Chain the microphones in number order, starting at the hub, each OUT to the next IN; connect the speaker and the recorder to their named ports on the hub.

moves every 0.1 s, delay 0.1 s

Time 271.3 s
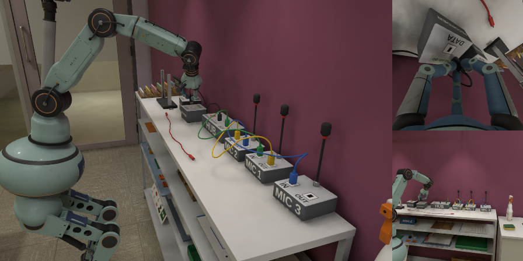C521 R497579576499583556461448576013t500489645i516507646m486505645e415500538

R500500500501500500500
hold
R500500500
hold
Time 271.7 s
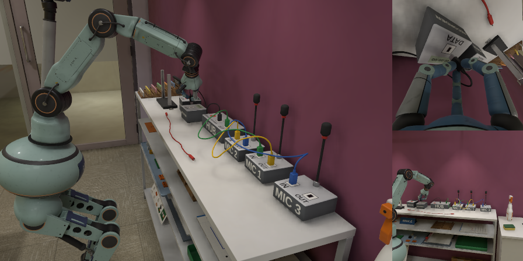C521 R497579576499581559461446574013t500489645i516507646m486505645e415500538

hold
R500502500500501501500t500501499i494498497m506499497
R500503500500501502500t500502499i493498497m507499497
R500504500501501503500
R500504500
R500504500500501502500
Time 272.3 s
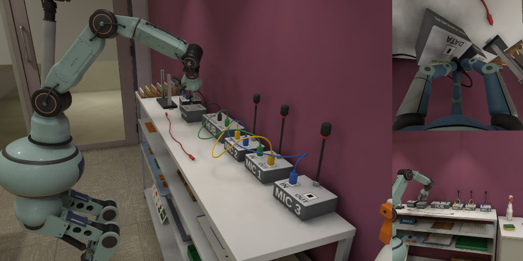C521 R496580576498581559464444575011t500490644i516507645m486505645e416501538

R500503500500501502500
R500502500
R500501499500500501500
R500501500
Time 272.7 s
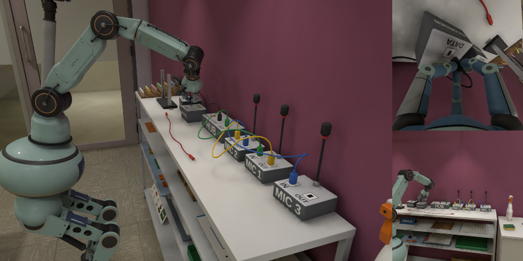C521 R496581576496580559466443575011t500490644i516507645m486505645e417502538

hold
R500500500
hold
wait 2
R500501499t500499501i494499498m505500499
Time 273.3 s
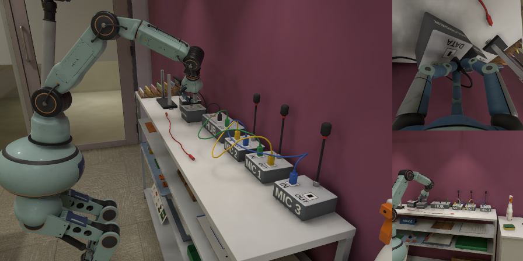C521 R496581576496580559466443575011t500490644i516507645m486505645e418502538

R500502499i495500498m504500499
R500503499t500498501i496500499m504501499
R500503500m504501499
R500503500m503501499
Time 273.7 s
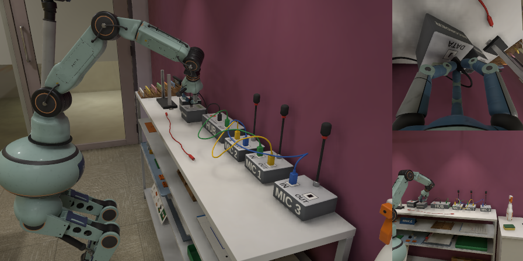C521 R496582576496580559466443575013t500489645i516507646m486505645e418502537

R500503500i496500499
R500502499t500499500i497500499
R500500498
R500499497i496499498
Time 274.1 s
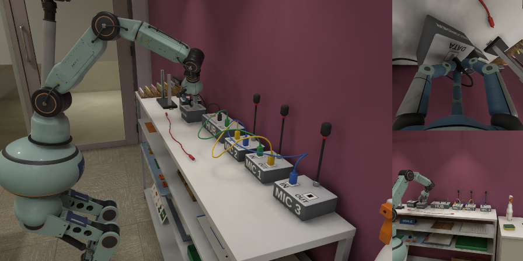C521 R496583576496580559466443575014t500488645i516508646m486507645e418502537

R501499497t500501500i495499498m504499499
R501500497t500502499i494498497m505498498
R501500497t500502499i494498497m506498497
R501500497t500502499i493497497m507497497
